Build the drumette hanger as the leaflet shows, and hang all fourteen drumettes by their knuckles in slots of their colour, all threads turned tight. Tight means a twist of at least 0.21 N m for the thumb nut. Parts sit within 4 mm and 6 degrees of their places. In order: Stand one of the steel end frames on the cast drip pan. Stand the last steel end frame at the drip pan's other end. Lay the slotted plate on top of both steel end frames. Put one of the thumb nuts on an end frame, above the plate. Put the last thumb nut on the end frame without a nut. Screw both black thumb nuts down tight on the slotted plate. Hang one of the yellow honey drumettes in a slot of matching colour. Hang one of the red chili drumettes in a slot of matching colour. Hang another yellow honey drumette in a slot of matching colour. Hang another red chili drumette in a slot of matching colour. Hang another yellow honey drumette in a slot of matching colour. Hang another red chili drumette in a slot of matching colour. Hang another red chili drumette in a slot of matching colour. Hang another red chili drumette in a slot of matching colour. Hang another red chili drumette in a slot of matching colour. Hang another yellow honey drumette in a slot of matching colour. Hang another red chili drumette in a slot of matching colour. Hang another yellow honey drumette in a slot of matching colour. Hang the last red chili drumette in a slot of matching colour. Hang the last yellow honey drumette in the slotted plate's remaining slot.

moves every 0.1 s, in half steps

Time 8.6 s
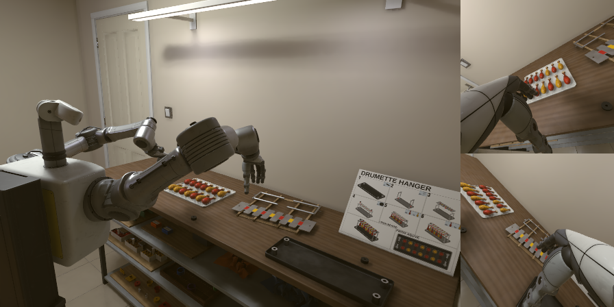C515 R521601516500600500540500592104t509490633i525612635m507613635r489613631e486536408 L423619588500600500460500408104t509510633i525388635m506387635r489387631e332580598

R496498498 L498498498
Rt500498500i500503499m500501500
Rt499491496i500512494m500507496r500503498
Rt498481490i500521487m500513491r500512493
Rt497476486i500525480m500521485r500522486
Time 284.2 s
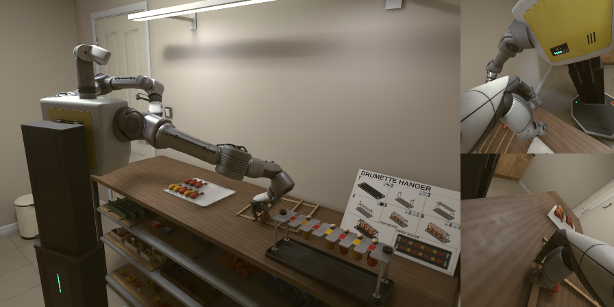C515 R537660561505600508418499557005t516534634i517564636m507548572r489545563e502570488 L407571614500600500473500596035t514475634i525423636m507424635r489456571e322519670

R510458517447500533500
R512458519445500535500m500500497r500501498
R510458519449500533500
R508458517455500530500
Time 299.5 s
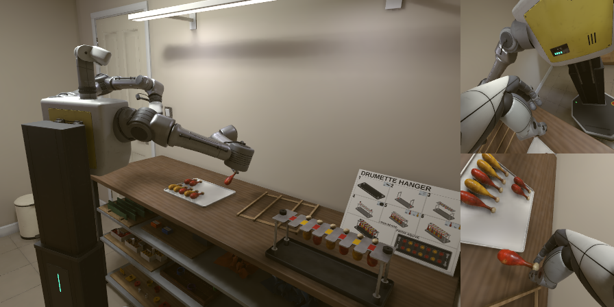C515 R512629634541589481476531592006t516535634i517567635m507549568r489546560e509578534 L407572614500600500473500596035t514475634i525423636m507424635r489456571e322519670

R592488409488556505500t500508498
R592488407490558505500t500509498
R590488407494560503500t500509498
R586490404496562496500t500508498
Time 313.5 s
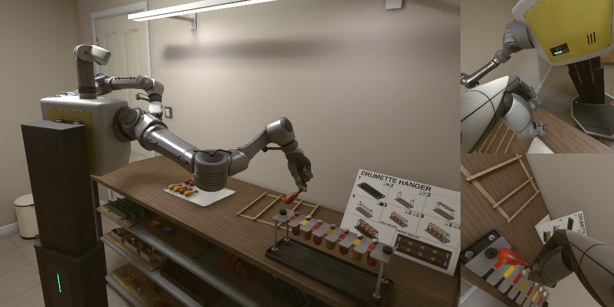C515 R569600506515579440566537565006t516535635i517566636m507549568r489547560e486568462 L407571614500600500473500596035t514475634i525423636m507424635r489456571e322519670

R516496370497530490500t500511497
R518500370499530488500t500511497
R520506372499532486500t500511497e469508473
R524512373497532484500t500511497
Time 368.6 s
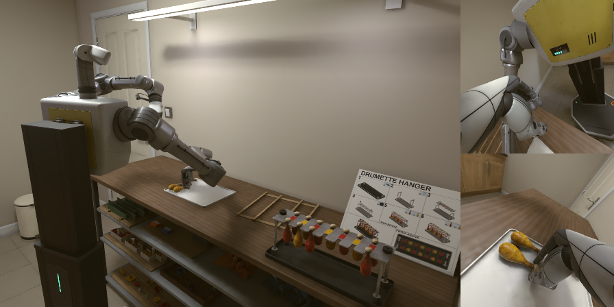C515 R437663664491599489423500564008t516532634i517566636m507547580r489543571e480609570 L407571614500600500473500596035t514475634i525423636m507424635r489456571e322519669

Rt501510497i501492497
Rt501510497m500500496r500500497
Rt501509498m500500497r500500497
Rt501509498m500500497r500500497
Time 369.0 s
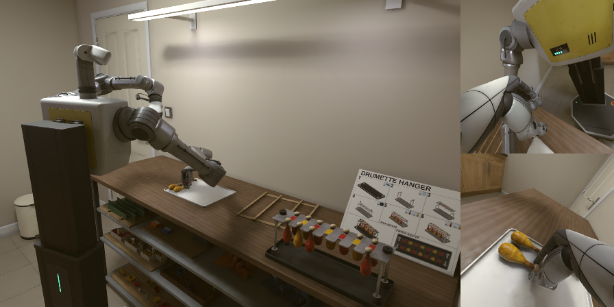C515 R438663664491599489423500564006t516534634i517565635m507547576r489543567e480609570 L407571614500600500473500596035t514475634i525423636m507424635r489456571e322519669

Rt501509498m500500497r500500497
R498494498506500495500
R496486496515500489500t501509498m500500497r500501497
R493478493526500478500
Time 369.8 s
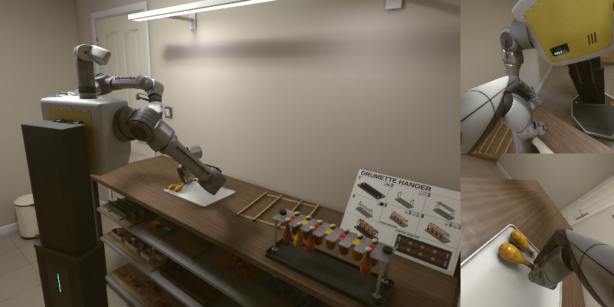C515 R437655663519596522424500565006t516534634i517565635m507548570r489545561e481615558 L407571614500600500473500596035t514475634i525423636m507424635r489456571e322519669

R489464491545500464500
R489460491539500468500t501509498r500502499
R491452489535500469500
R495450488530502473500
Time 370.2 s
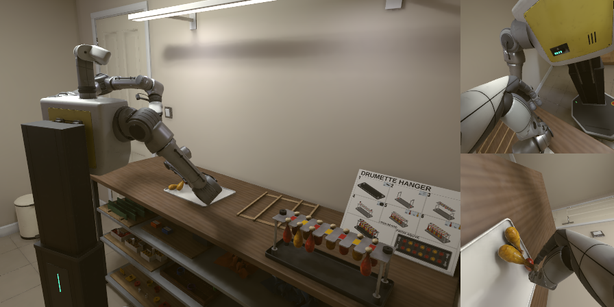C515 R436646663540578548424500565007t516534634i517565635m507548568r489547560e476622549 L407572614500600500473500596035t514475634i525423636m507424635r489456571e322519670

R505456486520504482500
R526468478513510489500
R553478465509518489500
R574486449507524489500
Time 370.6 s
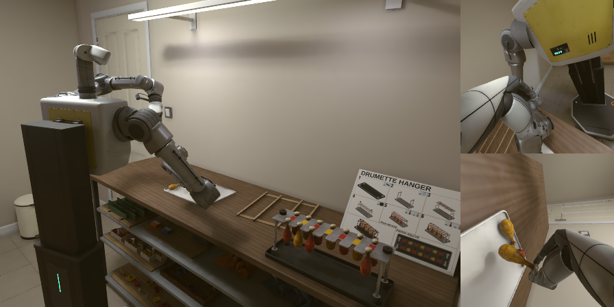C515 R440639659550568553427500568007t516534634i517565635m507548568r489547560e475624542 L407571614500600500473500596035t514475634i525423636m507424635r489456571e322519670

R591492437507530489500
R596496431507534489500
R598500429507536487500
R598500427507536485500
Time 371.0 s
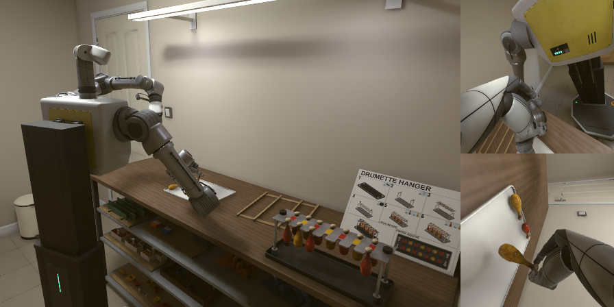C515 R462637644567561543446501584007t516534634i517565635m507548568r489547560e475625526 L407571613500600500473500596035t514475634i525423636m507424635r489456571e322519670

R596502427507538485500
R594502425505538486500
R591502421505538484500
R591502417503538484500
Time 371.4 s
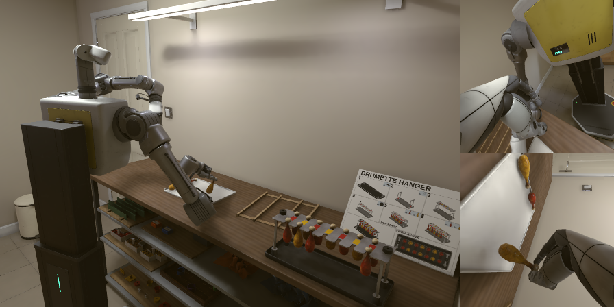C515 R483637628581553526469502595007t516534634i517565635m507548568r489547560e471626510 L407571614500600500473500596035t514475634i525423636m507424635r489456571e322519670

R589502416503540484500
R584500414501540484500
R580498410501540484500
R578494406501540486500e484498459
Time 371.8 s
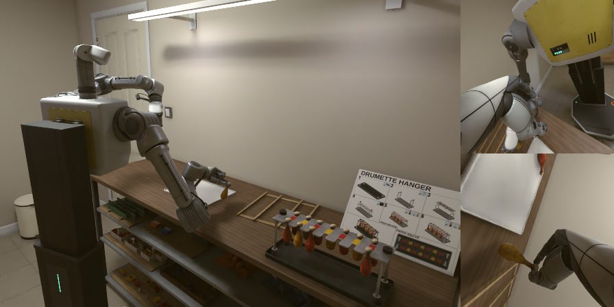C515 R501637609590543503496502600006t516534634i517565635m507548568r489547560e467625499 L407571614500600500473500596035t514475634i525423636m507424635r489456571e322519670

R573492401499542486500e485496463
R565490398499544486500e483498465
R555486395497544486500
R546482389497542486500
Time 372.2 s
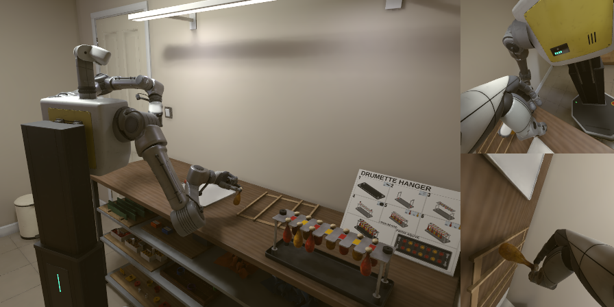C515 R515635587591535476525502597006t516534634i517565635m507548568r489547560e463624490 L407572614500600500473500596035t514475634i525423636m507424635r489456571e322519670

R538478386497542488500
R529478383495542490500
R521474382495542492500e477494468
R515472382495540494500e479490466
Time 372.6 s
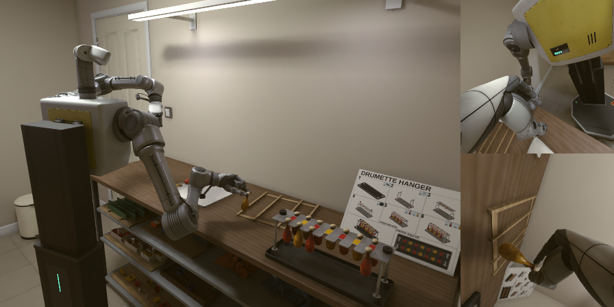C515 R521630563582529451551502586006t516534634i517565635m507548568r489547560e458623481 L407571614500600500473500596035t514475634i525423636m507424635r489456571e322519670

R511470382498540496500e477490466
R507470381498540496500e475490464
R507470379498540498500e475488464
R507470379500538500500e475488464
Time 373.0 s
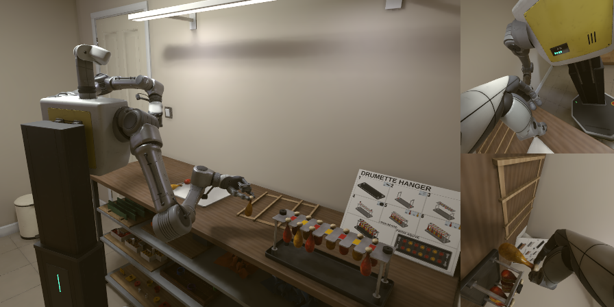C515 R523624537567526430572501570006t516534634i517565635m507548568r489547560e452619472 L407572614500600500473500596035t514475634i525423636m507424635r489456571e322519670

R509472379500538500500e475486464
R513472378502538502500e479484466
R521474378504538504500e481482470
R529478379506538503500e488484475
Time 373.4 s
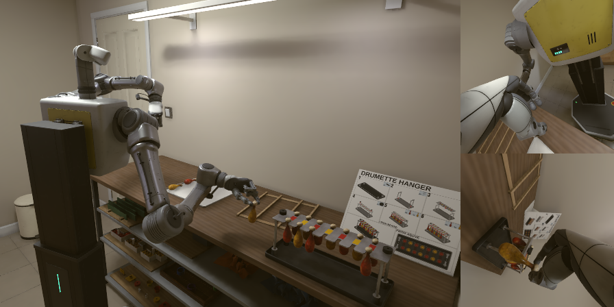C515 R525619515549528418586501552006t516534634i517565635m507548568r489547560e447615464 L407571614500600500473500596035t514475634i525423636m507424635r489456571e322519670

R539482382506538503500e496484480
R554488385508538503500e507486489
R566492389512536503500e518488498
R577496397514534503500e531492507
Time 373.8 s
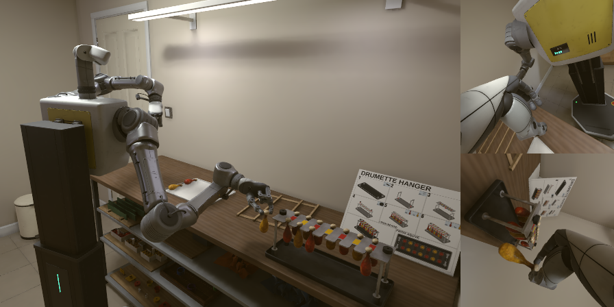C515 R533616491526534410596501527006t516534634i517565635m507548568r489547560e447612461 L407571614500600500473500596035t514475634i525423636m507424635r489456571e322519670

R586500404514532503500e543492514
R592504409514530503500t501509497e554490523
R597508415516530501500e563486528
R601510420518528498500e572482536
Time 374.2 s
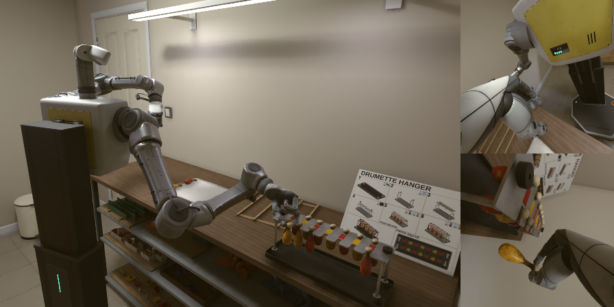C515 R553617469501545411600501502006t516534634i517565635m507548568r489547560e458610465 L407571614500600500473500596035t514475634i525423636m507424635r489456571e322519670

R606512426518526498500e580478541
R608514434518524496500t500509498i501493499e587472550
R611516442516524497500t500509498e594464560
R606516454516520495500e594456566
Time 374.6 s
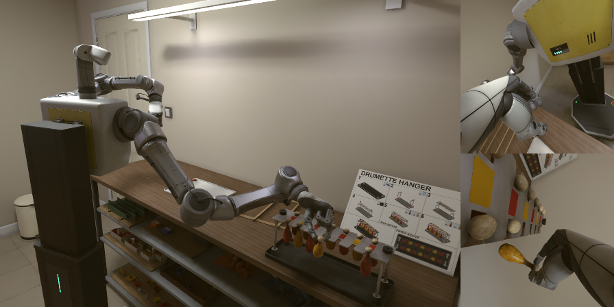C515 R575620455485555418598501482006t516535634i517566636m507548568r489547560e476604475 L407571614500600500473500596035t514475634i525423636m507424635r489456571e322519670

R596516469514516495500t500508498
R577512485510510495500t500508498i501491497
R552508499508506497500t500508498
R529504505t500508498
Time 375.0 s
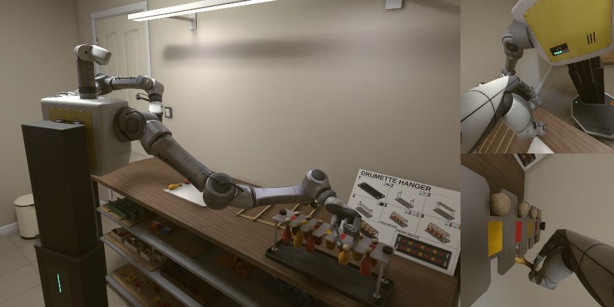C515 R592623451478560424596501472006t516534634i517566636m507548568r489547560e491595488 L407572614500600500473500596035t514475634i525423636m507424635r489456571e322519670

R510502503t500509498i501492498
Rt500509497
Rt500509497
Rt500509498
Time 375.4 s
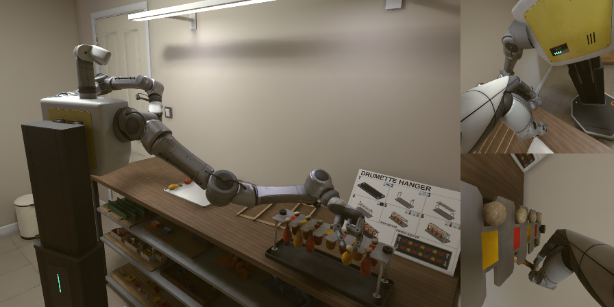C515 R593624451478561424596500473006t516535634i517566636m507548568r489547560e493594489 L407571614500600500473500596035t514475634i525423636m507424635r489456571e322519670

R498498500500500498500t500508498
R498498502t500508498
R503498510t500508497
R508500517t500508497
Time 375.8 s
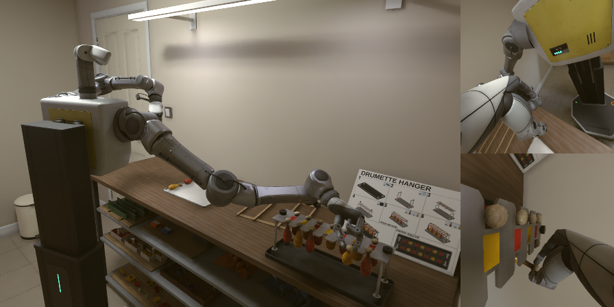C515 R594624452479561424596500473006t516534634i517566636m507548568r489547560e493594490 L407572614500600500473500596035t514475634i525423636m507424635r489456571e322519670

R514498521t500508498
R516498523t500508498
R516498525t500508498
R514498523t500509498
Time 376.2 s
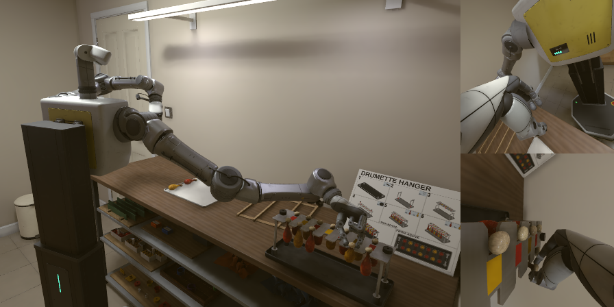C515 R598625457478561424596500472006t516534634i517566636m507548568r489547560e497592496 L407572614500600500473500596035t514475634i525423636m507424635r489456571e322519670

R512500519t500509498
R507502515t500506498i501494498
R503502508t500502499i500498499
Rt500499500i500501500
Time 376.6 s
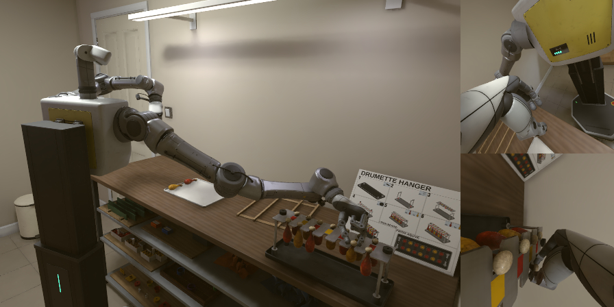C515 R601625460478561424596500473007t516534634i517566636m507548568r489547560e500591501 L407572614500600500473500596035t514475634i525423636m507424635r489456571e322519670

hold
Rt500499500i500501500
Rt500499500i500501500
Rt499497500i499503500
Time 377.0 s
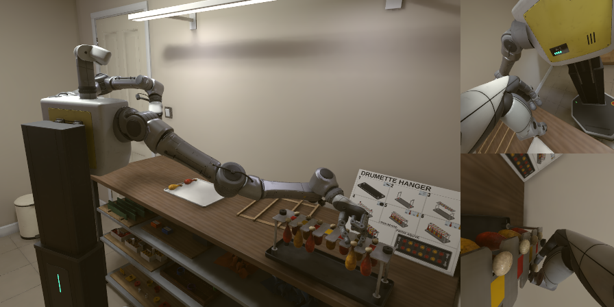C515 R601625460479561424596500473010t516532634i517568636m507548568r489547560e500591501 L407571614500600500473500596035t514475634i525423636m507424635r489456571e322519670

Rt499495500i499506500m500500502r500498503
Rm500497505r500498505
Rt500498500m500499507r500499507
Rm500500504r500499506
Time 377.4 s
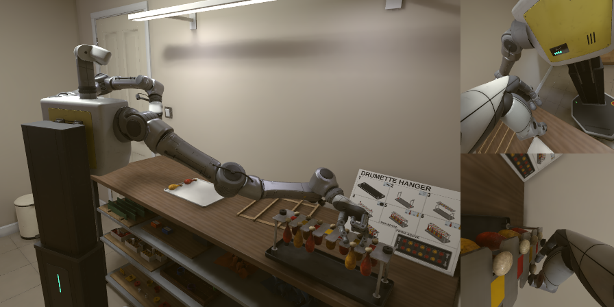C515 R601625460479561424596500473016t515528634i516574636m507546573r489545564e500591501 L407572614500600500473500596035t514475634i525423636m507424635r489456571e322519670

Rm500500503r500499506
Rm500500502
Rm500500502r500499503
Rm500500502
Rm500500502
Rm500500502
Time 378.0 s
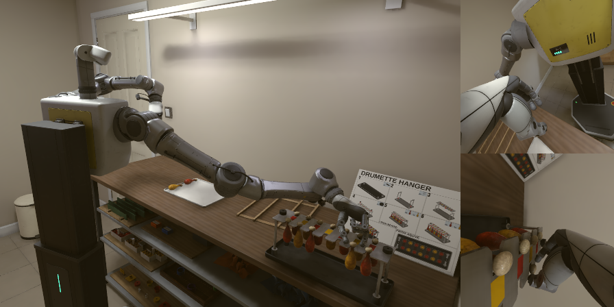C515 R601625460479561424596500473016t515528634i516574636m507546576r489543571e500591501 L407572614500600500473500596035t514475634i525423636m507424635r489456571e322519670

R496494500m500500502
R494478505m500500502
R491460511500496500500m500501502
R485460534498490500500
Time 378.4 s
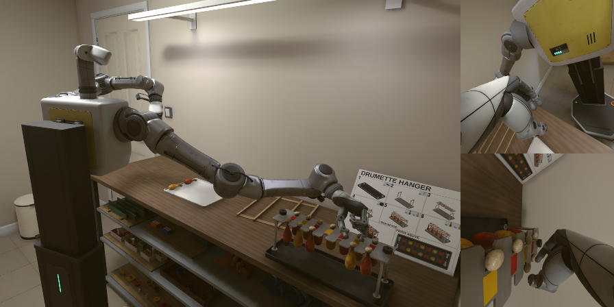C515 R600622461480561424596500474016t515528634i516574636m507546579r489543571e499591499 L407572614500600500473500596035t514475634i525423636m507424635r489456571e322519670

R475468561496482500500
R464476590496474498500
R458478608496466498500
R453480619496464498500
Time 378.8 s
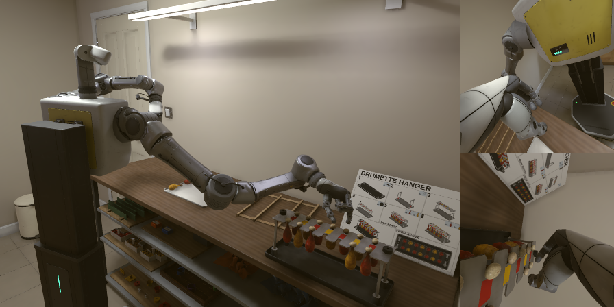C515 R594616481498559419600498495016t515528634i516574636m507547580r489543571e491599493 L407571614500600500473500596035t514475634i525423636m507424635r489456571e322519670

R451482621496462498500e469536489
R451486623498462498500e473530492
R451488621500462498500e478526498
R449490621502460498500
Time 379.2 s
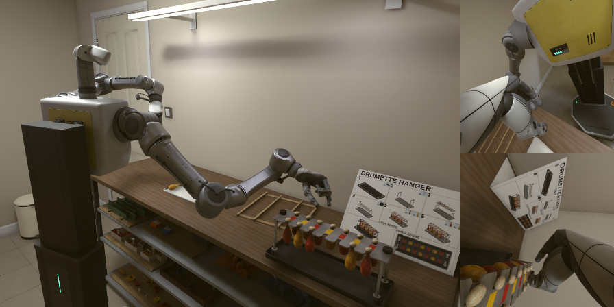C515 R586613507521557421597496523016t515528634i516574636m507547580r489543571e485606490 L407571614500600500473500596035t514475634i525423636m507424635r489456571e322519670

R447492621504460498500
R447494621506460499500
R447496619506460499500
R445496618508458499500
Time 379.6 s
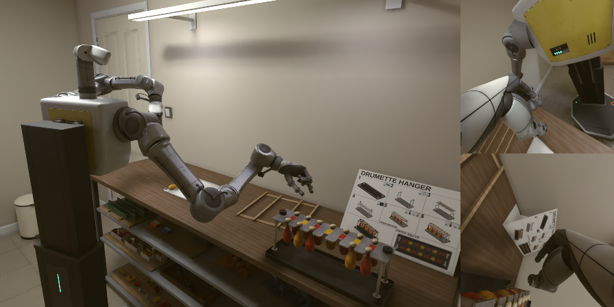C515 R576612532543559432587493549016t515528634i516574636m507547580r489543571e480611491 L407572614500600500473500596035t514475634i525423636m507424635r489456571e322519670

R442500616510458499500e489516507
R442502614512458501500e491512509
R440504614514458503500e491514511
R438506614514456503500
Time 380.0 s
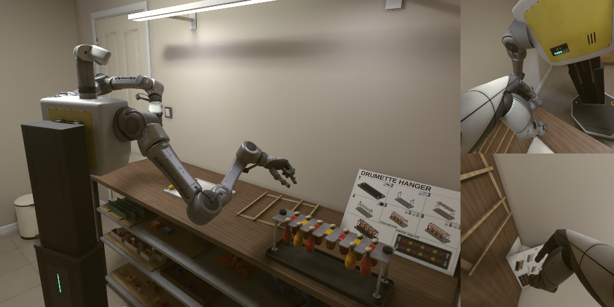C515 R566613557560564452569489572016t515528634i516574636m507547580r489543571e478614493 L407571614500600500473500596035t514475634i525423636m507424635r489456571e322519670

R436510610516456505500
R434514609517456508500
R431518605517456510500
R429520603519456512500
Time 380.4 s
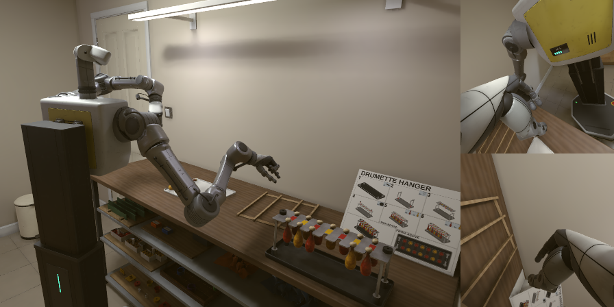C515 R553617580567571479545483588016t515528634i516574636m507547580r489543571e475618495 L407571614500600500473500596035t514475634i525423636m507424635r489456571e322519670

R427522601519456514500
R425526597518456516500
R424528595516456519500
R422532594514456521500
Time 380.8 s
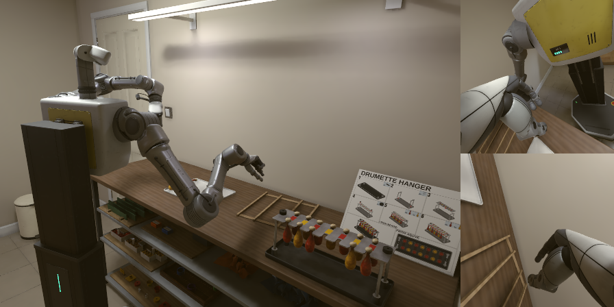C515 R538623601561579507520476595016t515528634i516574636m507547580r489543571e475619497 L407571614500600500473500596035t514475634i525423636m507424635r489456571e322519670

R420532592512458523500
R418534590510458525500
R416534588508460525500
R416534588504460526500
